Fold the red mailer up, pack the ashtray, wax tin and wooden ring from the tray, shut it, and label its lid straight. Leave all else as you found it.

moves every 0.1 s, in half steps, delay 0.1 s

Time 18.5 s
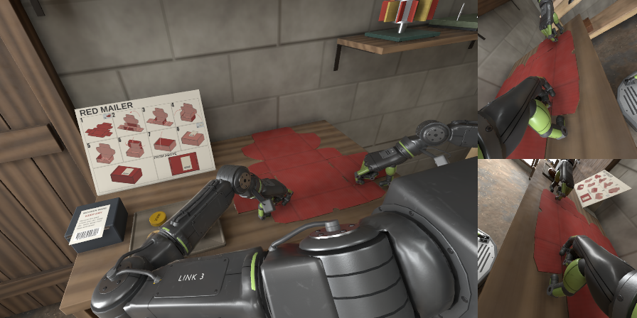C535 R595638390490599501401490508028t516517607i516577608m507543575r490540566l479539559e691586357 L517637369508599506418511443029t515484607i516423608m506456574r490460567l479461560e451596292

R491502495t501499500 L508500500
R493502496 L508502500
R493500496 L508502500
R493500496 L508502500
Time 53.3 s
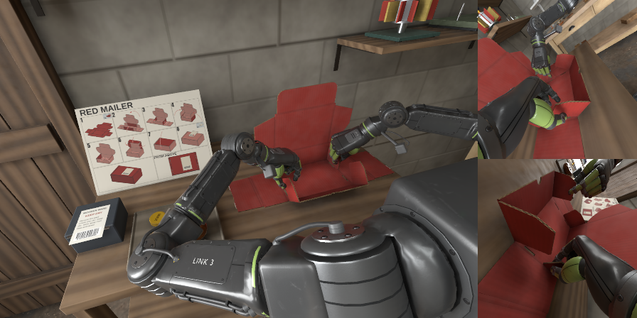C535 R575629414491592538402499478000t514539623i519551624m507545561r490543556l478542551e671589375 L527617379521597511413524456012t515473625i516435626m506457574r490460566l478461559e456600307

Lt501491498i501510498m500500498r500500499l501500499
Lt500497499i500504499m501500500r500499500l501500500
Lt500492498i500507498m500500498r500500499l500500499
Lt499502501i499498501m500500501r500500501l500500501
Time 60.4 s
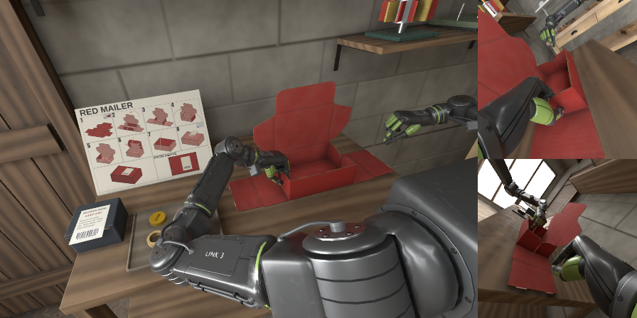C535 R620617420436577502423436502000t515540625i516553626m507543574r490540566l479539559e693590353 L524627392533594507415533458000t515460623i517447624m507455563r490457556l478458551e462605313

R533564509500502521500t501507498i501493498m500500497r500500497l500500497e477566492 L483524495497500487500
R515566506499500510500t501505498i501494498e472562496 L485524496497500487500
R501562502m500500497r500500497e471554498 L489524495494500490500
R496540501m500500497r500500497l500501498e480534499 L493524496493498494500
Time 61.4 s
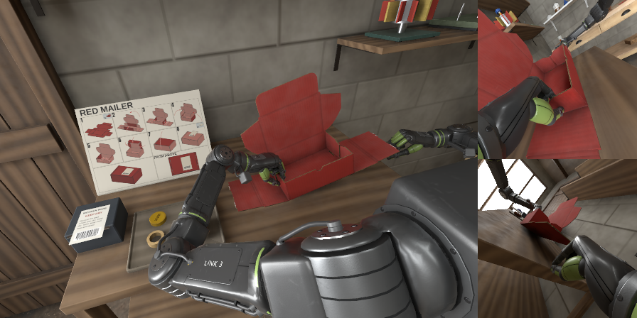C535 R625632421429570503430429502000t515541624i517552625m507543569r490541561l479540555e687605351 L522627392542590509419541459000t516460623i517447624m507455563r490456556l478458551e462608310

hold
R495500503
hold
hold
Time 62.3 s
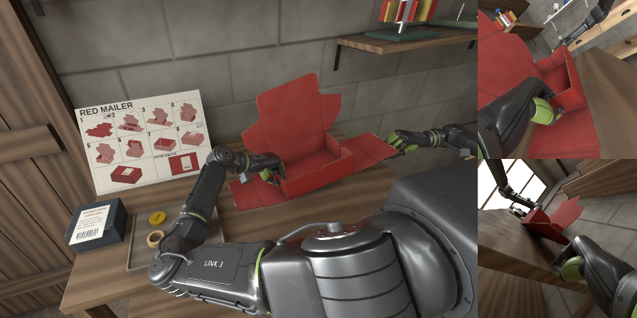C535 R618632420430571502429430502000t515540624i517552626m507543569r490541561l479540555e686607351 L522627392542590508419541459000t516460623i517447624m507455563r490456556l478458551e462608310

R478492496i501497499 L501522498493500502500
R501490502 L502522499492500506500
R510490503t500504499 L506522500491500510500
R506490502m500501499 L506522500491500510500
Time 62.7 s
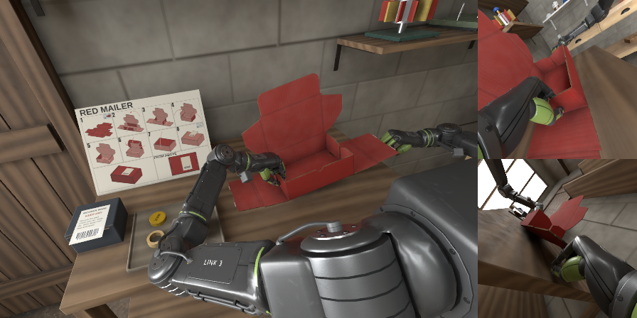C535 R615630420430572502428430503000t515541624i518552626m507543569r490541561l479540555e686607351 L522627392539592508418538458000t516460623i517447624m507455563r490456556l478458551e462607311

R501490502499500502500 L508522500491500510500
R499490502499500504500 L508522500490502512500
R494492500501500504500 L508522500490502512500
R490490497501500504500 L508522500493500511500
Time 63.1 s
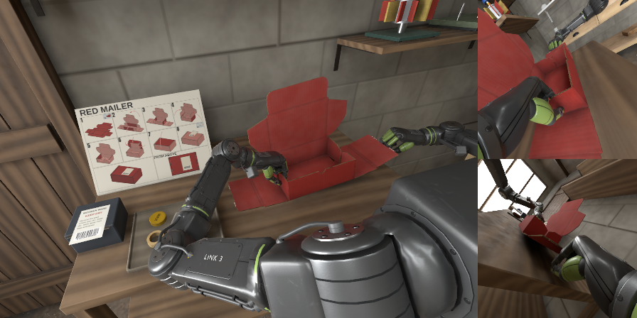C535 R616628420429570502430429503000t515541624i518552626m507544568r490541561l479540555e686607351 L523627392531595506415530458000t516460623i517447624m507455563r490457556l478459551e462605314

R487478496501500504500t500501499i500499500m500500502r500500501l500500501 L506522502499500510500
R483466495499500504500t500496499i499505500m500499505r500500502l500499502 L503522503506500508500
R479460494499500504500t500493500i499508500m500500506r500499505l500498503 L499520504509500507500
R479462494501498504500t500493500i498512501r500499503 L497518503511502505500
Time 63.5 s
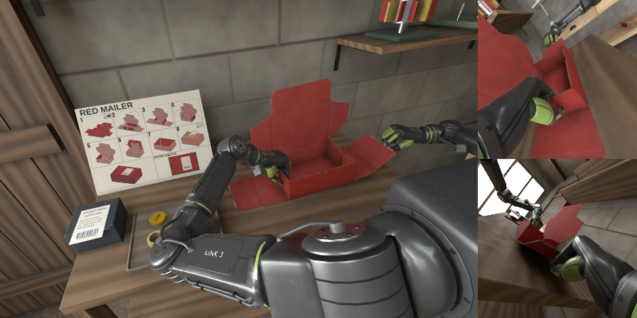C535 R613623419427568502432427503000t515539624i517553626m507543571r491541563l479540557e686607350 L524627393525596510413527458000t516461623i517447624m507455562r490457556l478459551e462604314

R476466496501496502500t500493501i498512499l500500502 L497518503507502504500
R472470495500496500500i498511498r499500501
R469472493500494500500t500496500i498509497
R469476493500494500500r500500501e496492513
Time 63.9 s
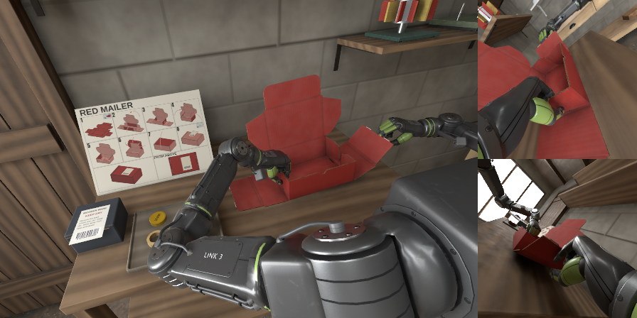C535 R608616417426567501433426501008t515531624i515564625m507544574r490540565l478539559e686606352 L524627394523596515412527460000t516461623i517447624m507455561r490457556l478458551e462605313

R480484497
Ri499501501
Ri499499502
R498500499i499498502
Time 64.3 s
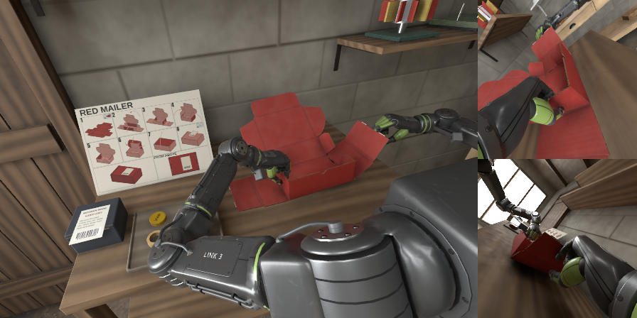C535 R605613417425567499433425499012t515529624i515569624m507544574r490540566l478539559e686605353 L524628394523596515412527460000t516461623i517448624m507455561r490457556l478458551e462605313

Ri500497501m499499500
Ri500497500
R500500500t500497500i499501500
R515508504499502498500i499502500
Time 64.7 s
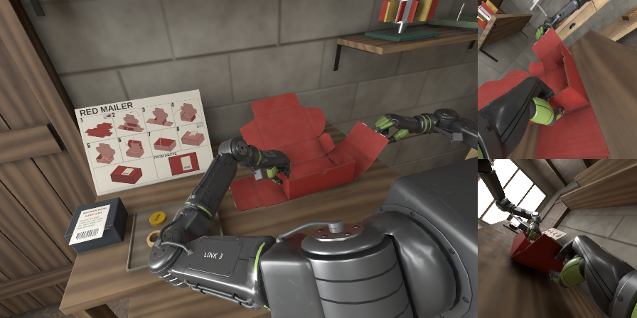C535 R605613417425567499433425499010t515529624i515565625m506543574r490540566l478539559e686605353 L524628394523596515412527460000t516461623i517448624m507455561r490457556l478458551e462605313

R533518509499504496500t501496500i500505500
R542524512501506496500
R540526511501506496500t500498500
R539528511499504496500
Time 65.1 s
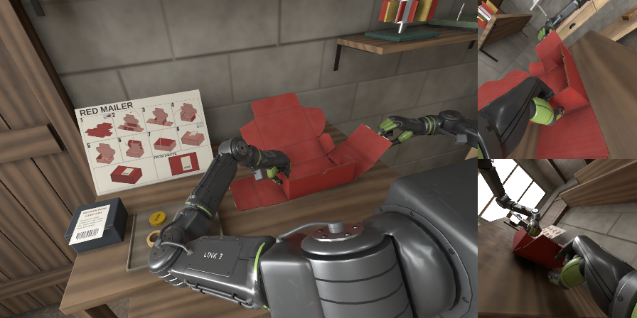C535 R612618419427568502432427501016t515525624i515569625m506543574r490540566l478539559e687605351 L524628394523596515412527460000t516461623i517448624m507454561r490457556l478458551e462605313

R537528510500502494500
R535522510500500494500
R535510510501500490500
R532492513500500485500
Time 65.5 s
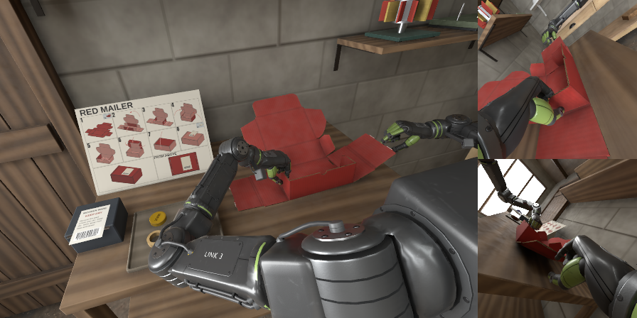C535 R621623421430571502429430502017t515524624i515570625m506543574r490540566l478539559e688604351 L525628394523596515412527460000t516461623i517448624m507454562r490457556l478458551e462605314

R527474514500498479500
R499458512503496474500
R468442512507494469500e497456532
R445434510507492467500
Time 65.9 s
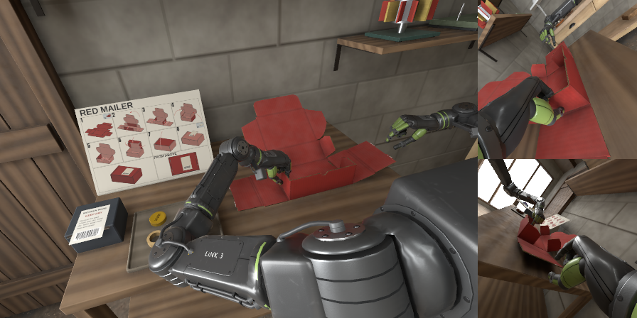C535 R624618424442582502418442500017t515524624i515570625m506543574r490540566l478539559e688597356 L525628394523596515412527460000t516461623i517448624m507454562r490457556l478458551e462605314

R433434511510492465500
R416446512513490466500
R405458513515492467500i500501500
R395472511516494471500
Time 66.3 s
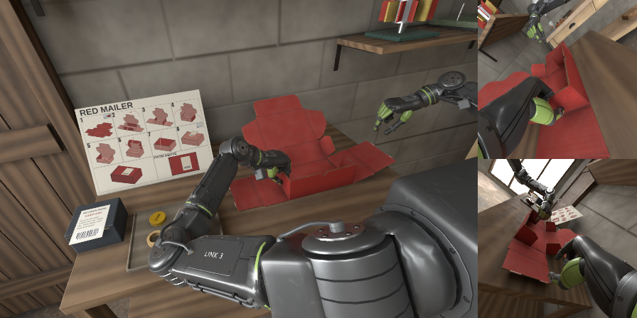C535 R609606427464593506407465490017t515524624i515570625m506543574r490540566l478539559e679590369 L525628394523596515412527460000t516461623i517448624m507454562r490457556l478458551e462605314

R389482511518494474500t500499500
R387490510519492476500
R390494509519492476500i500501500e423474547
R398506507518494478500t500505500i500496500r500500499
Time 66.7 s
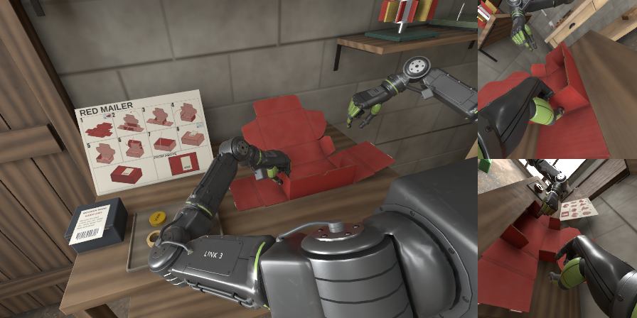C535 R587603430483597517403486481018t515524624i515571625m506543574r490540566l478539559e662586381 L525628394523596514412527460000t516461623i517448624m507454562r490457556l478458551e462605314

R413520507515496481500t500501500i499499500r499500500
R445542504509496488500t500506499i500495499r500500499 Lt499492497
R475558501505498495500t500500501i500499500r500500501
R494564500t501505499i501495499r500500499
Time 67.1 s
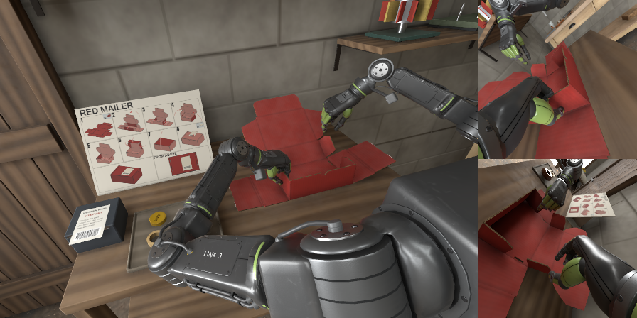C535 R572609431494597525403500478013t515528624i515568625m506543574r490540566l478539559e652587384 L524628394523596514412527460000t516461623i517448624m507454562r490457556l478458551e462605314

R498558499t501511497i501489497m501500497r500500497l501501498
R501534498t500499500i499502500m500501501r500501500l501500500
Rt500503500i500499500m500501500r500501500
Rt499492502i499506502m500500502r500500502 L497514497
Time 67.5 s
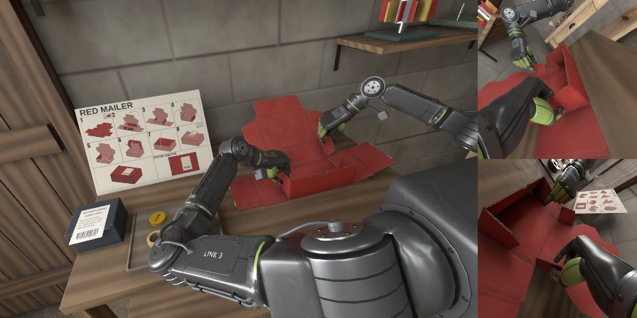C535 R571620431494597525403500478006t515532623i516564624m506543573r490540565l479539558e653591383 L524628394523596514412527460000t516461623i517448624m507454562r490457556l478458551e462605314

Rt500499501i500500501m500500501l500500501
Rt500502500i500499500
Rt500501500i500498500
Rt500506499i500495499m500500499r500500499l500500499
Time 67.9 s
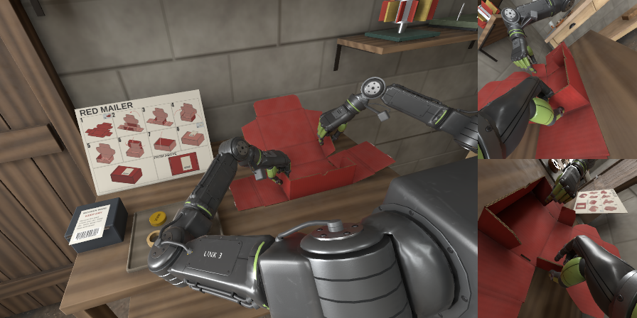C535 R571619431494596526403500478008t515531624i516565625m506544574r490540566l479539560e653591383 L524628394523596514412527460000t516461623i517448624m507454562r490457556l478458551e462605313

Rt500501501i500498501m500500501r499500500l500499500
Ri500498501m500500501r500500501l500499500
Rt500501500i500499500m500500501r500500501l500500501
Rt501511497i501490497m500500497r500500498l500501498
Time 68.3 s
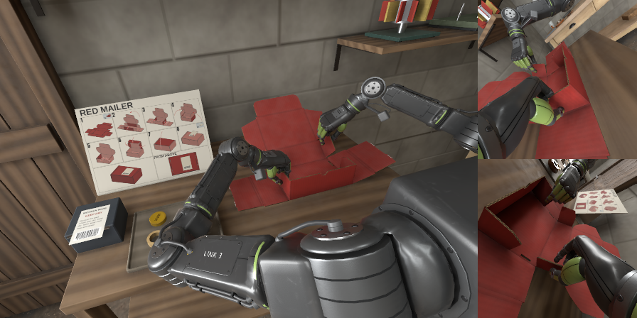C535 R571619431494596526403500478005t515533625i516563626m506543575r490540566l479538560e653591383 L524628394523596514412527460000t516461623i517448624m507454562r490457556l478458551e462605313

Rt500501500i500498500m500500499r500500499l500501500
Rt500504499i500496499
Rt500507497i501493497m500500498r500501498l501500498
Rt502517493i503483493m500500497r500500497
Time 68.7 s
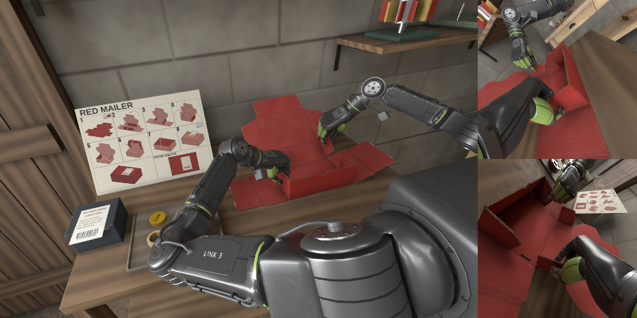C535 R571619431494596526403500478000t515538623i516558625m506543573r490540565l478539559e653591383 L524628394523596514412527460000t516461623i517448624m507454562r490457556l478458551e462605313

Rt502516494i503485494m500500497r500500497
Rm500500497r500500497l501500498
Rm500500497r500500497l501500498
Ri502486494m500500497l500500498
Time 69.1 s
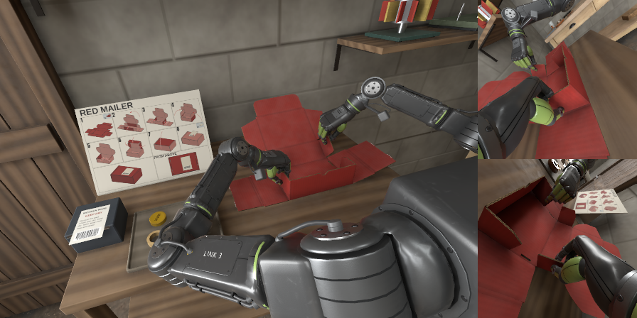C535 R571619431494596526403500478000t516541622i518554623m506544569r490540561l479539556e653591383 L524628394523596514412527460000t516461623i517448624m507454562r490457556l478458551e462605313

Rt501514494i501485493m500500497r500500497l500500498
Rm500500497l500500498
hold
Ri503485494m500500497r500501498l500501498
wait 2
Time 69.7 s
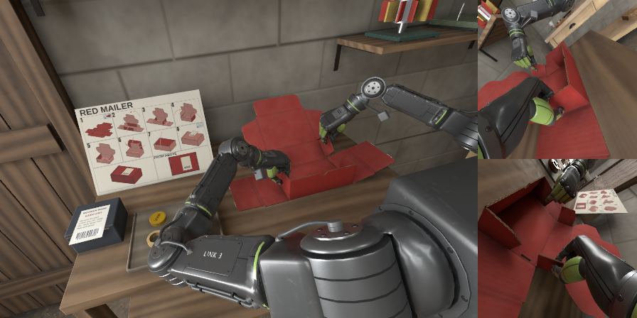C535 R571619431494596526403500478000t516541622i517554624m507544564r490541557l478540552e653591383 L524628394523596514412527460000t516461623i517448624m507454562r490457556l478458551e462605313

Rt502515494m500501499r499501499l500501499
R501498498
hold
Ri502484493r500502499
hold
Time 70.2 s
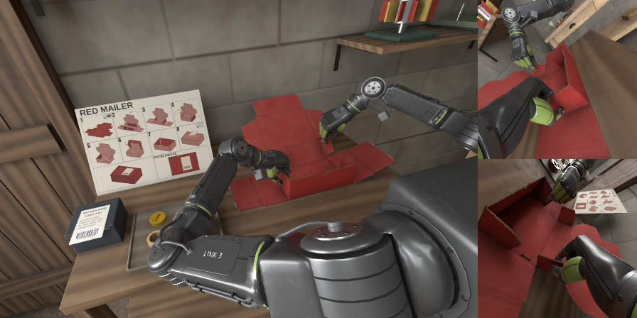C535 R571619431494596526403500478000t516541623i518553624m507545563r490543556l478541551e653591383 L524628394523596514412527460000t516461623i517448624m507454562r490457556l478458551e462605313

hold
R501502496
R502504492 L497512497
R503504490504500501500 L499502498497494503500
R504502487 L501490498496490505500
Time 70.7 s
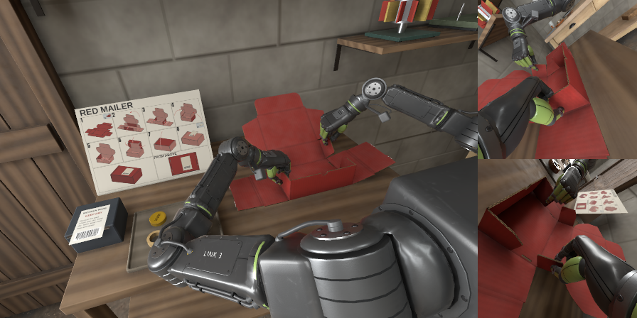C535 R572620430493596527403499478000t516541623i518553624m507545563r490543556l478541551e654591382 L524628394522597514413526459000t516461623i517448624m507454562r490457556l478458551e461604314

R505502481506500500500 L502482492
R507502475508500500500 L504476487t500494498i501505498
R510504472508498502500 L505474483t501495499i501504499
R510506472508498502500 L507474481498500499500
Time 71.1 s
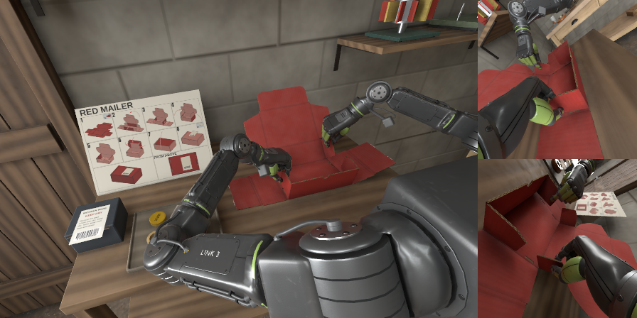C535 R573620426492594532403500477000t516541623i518553624m507545563r490543556l478541551e659593380 L525623392520597514414524456000t514461623i517447624m507455563r490457556l478458551e460602313

R507508473508500502500 L508478479
R507512475506500502500 L506482479499500498500t501494498i500505498
R507514475 L503484480499500498500t502493498i501506498
R506514477 L505486483
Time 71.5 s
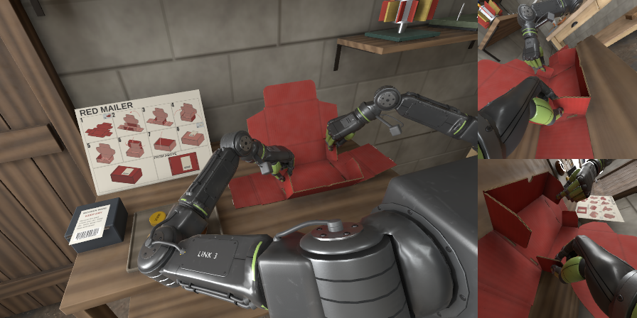C535 R574621421491593536403499477000t516541623i518553624m507545563r490543556l478541551e664595377 L526619387521597513414525456000t514461623i517447625m507455563r490457556l478458551e458601311

R506516479t503516494 L504490487498500499500i501506498
R506518479 L503494490t502495498i501505498
R506520479 L502496494t500498499i500502499
R505518483 Lt500501500i500499500
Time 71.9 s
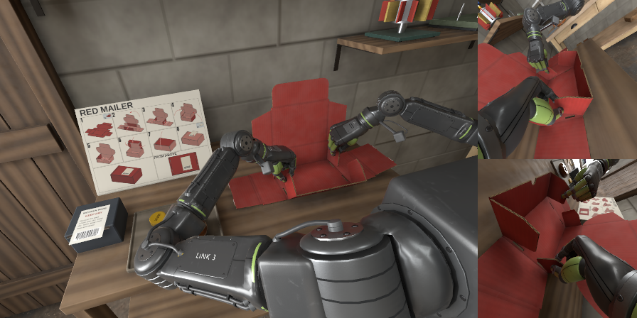C535 R575624417491593536403499477000t516541623i518554624m507545563r490543556l478541551e666596375 L526618385522597512414525455000t514461623i517447625m507455563r490457556l478458551e458600310

R504522487501500498500e510502494 Lt500503500i499497500
R505526491 L501498496t500505500i499495500e498494501
R503526497 L502494492
R502526499498500499500 L503490488i499495500m500500502r500501502l500501501
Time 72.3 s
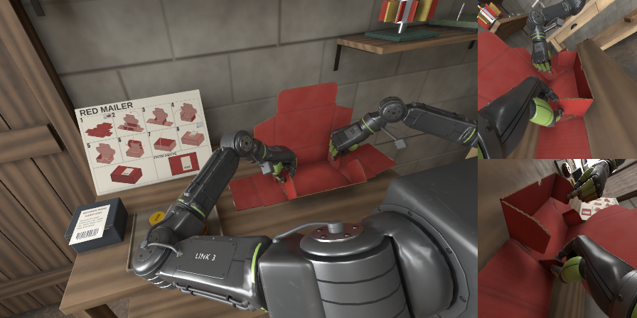C535 R575628416491592537403500477000t516541623i518553624m507545563r490543556l478541551e668596374 L526618385522597512414524455002t514466623i516443625m507455563r490457556l478458551e457599310

R502526499 L506490487t501502501i499496501m500503504r500504504l501503503
R502532499 L505494489m500500505r500501505l501502505
R502534499t502516493 L502496494t501501501m500500504r500501503
R502536499 L500498500i500499500m500500503r500501503
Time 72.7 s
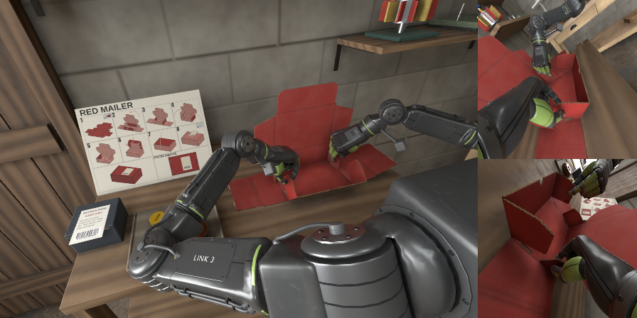C535 R575628416490592538403499477000t515540623i518552624m507546561r490543556l478541551e668597373 L527616382522597512414525455005t514468624i515439626m507456568r490459560l479461555e457599309

R504534501 Lm500500502r500500502l500500502
Lt501501500m500500502r500500502
Lm500500502r500500502l500500502
Lm499500502r500500502
Lm499500502r500500502l500500502
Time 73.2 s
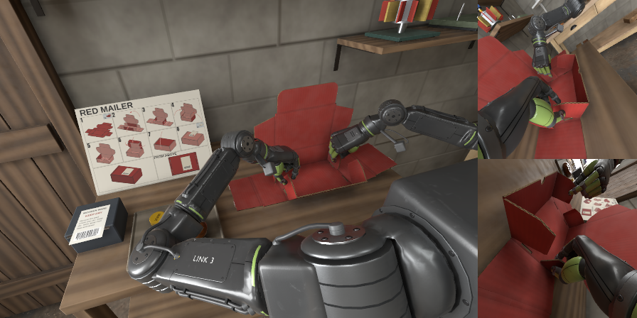C535 R575629415490592538403499477000t514540623i518552623m507546560r490543556l478541551e668597373 L527616382522597512414525455006t515469624i516438626m507456570r490460563l478461558e457599309

L501500504500502500500t500499500i500502500m500500504r500500502
L497504510498504499500t501493498i501508498m500500502r500500501l501500500
L494506513498506499500t500498499i500503499m500500502r500500501l501500501
Lt500492498i501508497m500500499r500500499l501500499
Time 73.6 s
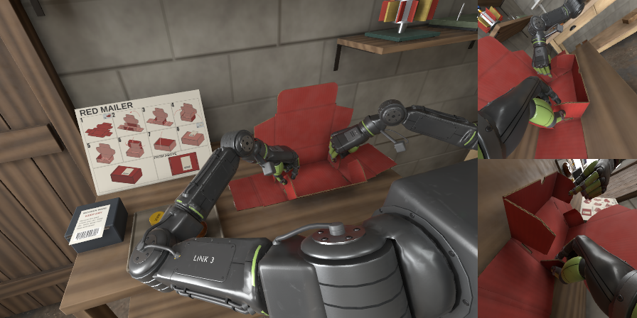C535 R575629415490592538403499477000t514540623i518552623m507546560r490543556l478541551e668597373 L527617383522597511413525457001t516466623i516442625m506456574r490460565l479461559e457599310

Lt501489497i502510496m500500497r500500497l500500497
Lt501487496i502512496l501500497
Lt501489496m500500497r500500497
Lt502487495i502511495m500500497r500500497l501499498
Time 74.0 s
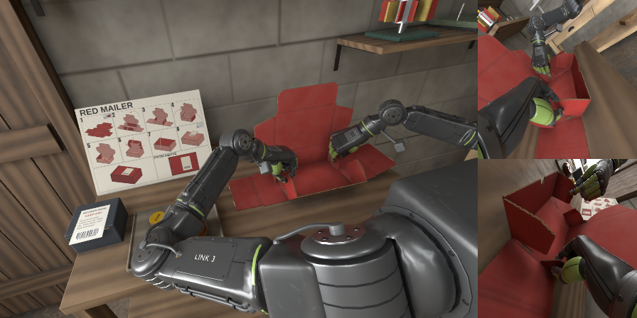C535 R575629415490592538403499477000t514540623i518552623m507546560r490543556l478541551e668597373 L526617383522597511413525458000t515461622i517447623m506456570r490460562l479461556e457599310

Li502513495m500500497l500500498
L501500504t502487495m500500497r500500497l500500498
L499504512496502499500m500500497r500499497l500500498
L496508524492502498500t502485495m500500497l500499498
L494514529490502497500i503513494m500500497r500499498l500499498
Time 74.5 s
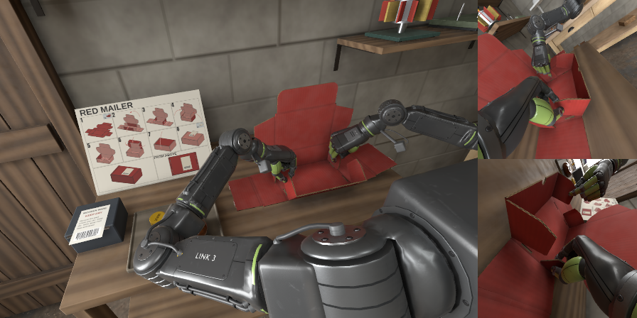C535 R575629415490592538403499477000t514540623i518552623m507546560r490543556l478541551e668597373 L526618385523597508412524458000t515461622i517448624m506456566r491459558l479460553e458600312

L494516529489502495500
L494520528489504495500i502514494m500499498r499499499l500499499
L494524528491504495500
L496526524490502497500
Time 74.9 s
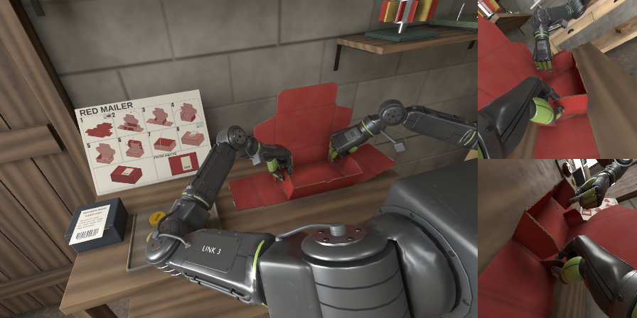C535 R575629415490592538403499477000t514540623i518552623m507546560r490543556l478541551e668597373 L525621391527596500412525459000t515460623i516447624m506455563r490458557l478459552e462601318

L494528521488502497500i503515493r500499499l500499499
L498522514
hold
L499506502500500500500
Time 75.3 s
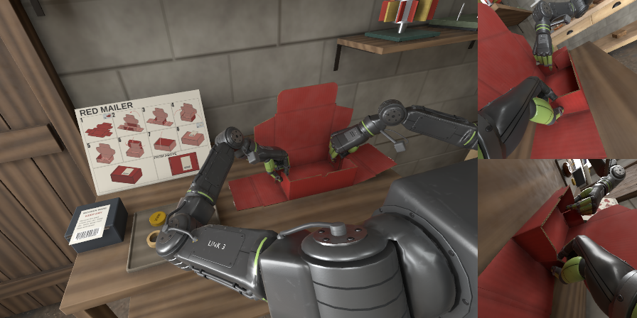C535 R575629415490592538403499477000t514540623i518552623m507546560r490543556l478541551e668597373 L524625393529596495412524458000t515459623i517447624m506455563r490457556l478458551e464602321

hold
hold
L502510501
L502516501t502489496i502513494m500500499r500499500
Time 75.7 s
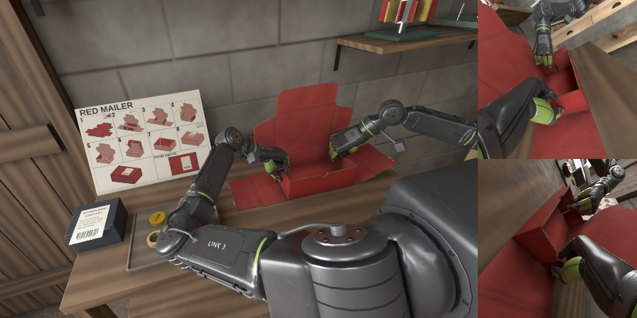C535 R575629415490592538403499477000t514540623i518552623m507546560r490543556l478541551e668597373 L524625393529596495413525458000t515459623i517447624m506455563r490457556l478458551e464602320

L502520501t502491497i502511495
L501522498t502493498i502510496
L501524498t502494498
L501526498i502509496
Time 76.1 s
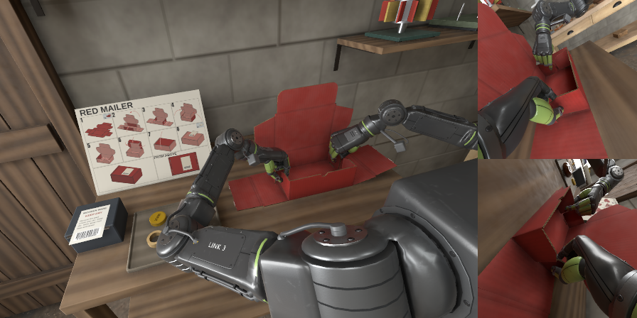C535 R575629415490592538403499477000t514540623i518552623m507546560r490543556l478541551e668597374 L524625394529596497413525459000t515459623i517446624m507455562r490457556l478458551e465603320

Lt501493498i501508497
Lt501494498
R504532501
hold
R504530501t503515495i501488495 Lt501492497i501510496
R504522501t502512496i500492496 Lt501488495i502515494
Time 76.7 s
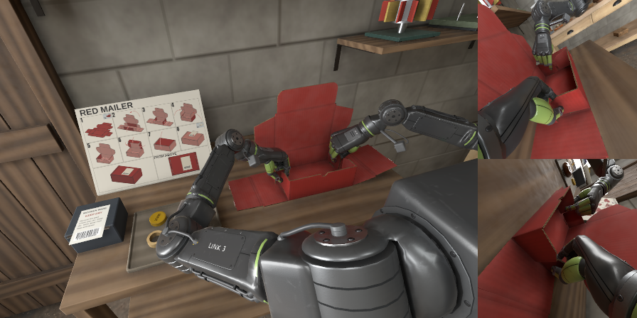C535 R575629415490592538403499477000t514540623i518552623m507546560r490543556l478541551e668597374 L524626394529596498412525459000t515459622i517446624m507455562r490457556l478458551e464603320

R504512501t502508498i500495498m500499502 Lt502487495
R504504501t501503499i500498499m500500501 Li503516494
R503496503t501499500i501500500m500501500
R501486502t501497500i501502500m500500499 Li503515493
